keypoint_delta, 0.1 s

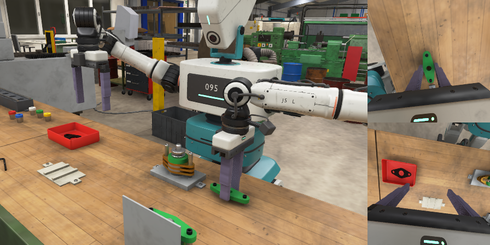R -289 241 904, 0 100 0, 79 0 -61, 128. L 128 397 645, 0 100 0, -62 0 -79, 37. Base. Camera 418, 1 32 95, 100 -2 0

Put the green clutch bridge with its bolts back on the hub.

R500500500 L500462500506501507493501491
